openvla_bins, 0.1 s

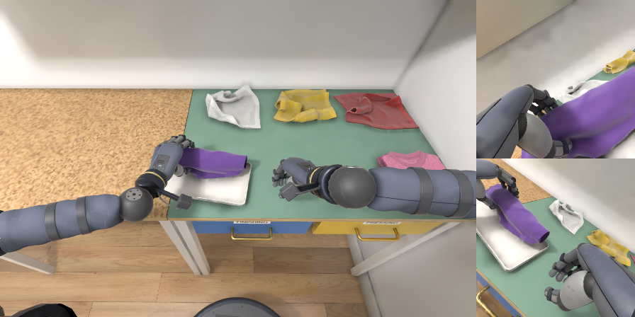R 108 77 591, -22 58 79, -25 -81 53, 17, tips 15 31 125, 21 63 126, 4 63 125, -13 63 122, -27 65 110. L -146 -5 675, 24 -1 97, -13 99 4, 52, tips 17 -12 124, 21 -79 126, 4 -79 126, -13 -78 122, -28 -73 109. Base. Head 5 52. Camera 1400, 0 -62 -79

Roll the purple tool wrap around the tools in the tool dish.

128 128 128 128 128 128 42 128 128 128 128 128 128 128 128 128 128 128 128 128 128 128 128 129 127 128 128 128 98 128 128 128 128 128 128 128 128 128 128 128 128 128 128 128 128 128 128 128 128
